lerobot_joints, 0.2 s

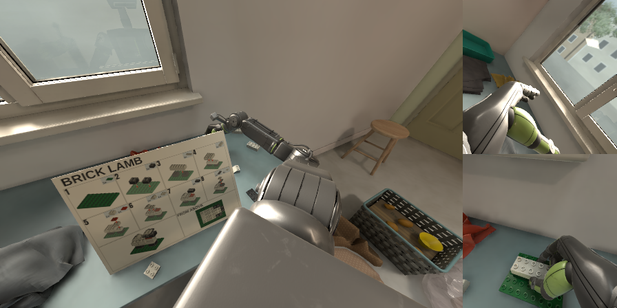R joints -5 57 19 88 71 -54 28, 476 -519 784, 28 47 -84, 85 -53 -1, 13, tips 16 27 124, 16 67 125, 6 44 63, -10 42 56, -22 42 51. L joints 29 31 2 134 32 -71 100, 510 203 1087, 62 -77 -12, -78 -63 -2, 96, tips 15 12 123, 21 -106 124, 4 -106 125, -13 -107 122, -28 -104 102. Torso joints 311. Head -59 44. Camera 63 -71 1284, 37 -62 -70, -86 -52 0
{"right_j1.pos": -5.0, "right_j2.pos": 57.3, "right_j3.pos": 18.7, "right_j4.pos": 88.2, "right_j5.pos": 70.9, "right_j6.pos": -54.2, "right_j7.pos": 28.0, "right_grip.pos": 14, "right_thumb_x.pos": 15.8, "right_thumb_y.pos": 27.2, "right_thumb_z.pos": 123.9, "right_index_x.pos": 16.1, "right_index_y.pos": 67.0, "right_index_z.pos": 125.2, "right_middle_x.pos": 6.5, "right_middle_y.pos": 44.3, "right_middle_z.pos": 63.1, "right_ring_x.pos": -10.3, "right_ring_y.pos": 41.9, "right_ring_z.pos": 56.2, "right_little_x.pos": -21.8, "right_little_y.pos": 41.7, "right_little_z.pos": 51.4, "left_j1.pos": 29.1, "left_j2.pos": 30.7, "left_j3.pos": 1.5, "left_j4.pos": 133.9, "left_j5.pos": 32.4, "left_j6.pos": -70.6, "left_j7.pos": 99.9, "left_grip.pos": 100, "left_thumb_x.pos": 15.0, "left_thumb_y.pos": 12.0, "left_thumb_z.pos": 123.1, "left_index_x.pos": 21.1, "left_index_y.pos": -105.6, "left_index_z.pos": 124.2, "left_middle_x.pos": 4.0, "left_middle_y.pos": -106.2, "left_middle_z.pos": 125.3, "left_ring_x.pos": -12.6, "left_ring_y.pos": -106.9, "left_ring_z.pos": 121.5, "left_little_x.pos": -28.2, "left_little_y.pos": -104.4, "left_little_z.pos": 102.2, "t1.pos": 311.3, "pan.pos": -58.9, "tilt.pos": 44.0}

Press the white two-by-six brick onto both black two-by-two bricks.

{"right_j1.pos": -5.0, "right_j2.pos": 57.4, "right_j3.pos": 18.9, "right_j4.pos": 88.4, "right_j5.pos": 70.9, "right_j6.pos": -54.4, "right_j7.pos": 28.3, "right_grip.pos": 0, "right_thumb_x.pos": 16.4, "right_thumb_y.pos": 31.2, "right_thumb_z.pos": 123.0, "right_index_x.pos": 16.7, "right_index_y.pos": 62.5, "right_index_z.pos": 124.3, "right_middle_x.pos": 6.5, "right_middle_y.pos": 44.4, "right_middle_z.pos": 63.1, "right_ring_x.pos": -10.3, "right_ring_y.pos": 42.0, "right_ring_z.pos": 56.2, "right_little_x.pos": -21.3, "right_little_y.pos": 41.5, "right_little_z.pos": 51.5, "left_j1.pos": 29.1, "left_j2.pos": 30.7, "left_j3.pos": 1.5, "left_j4.pos": 133.9, "left_j5.pos": 32.4, "left_j6.pos": -70.6, "left_j7.pos": 99.9, "left_grip.pos": 100, "left_thumb_x.pos": 15.0, "left_thumb_y.pos": 11.9, "left_thumb_z.pos": 123.1, "left_index_x.pos": 21.1, "left_index_y.pos": -105.6, "left_index_z.pos": 124.2, "left_middle_x.pos": 4.0, "left_middle_y.pos": -106.2, "left_middle_z.pos": 125.3, "left_ring_x.pos": -12.6, "left_ring_y.pos": -106.9, "left_ring_z.pos": 121.5, "left_little_x.pos": -28.2, "left_little_y.pos": -104.4, "left_little_z.pos": 102.2, "t1.pos": 311.4, "pan.pos": -58.9, "tilt.pos": 44.0}
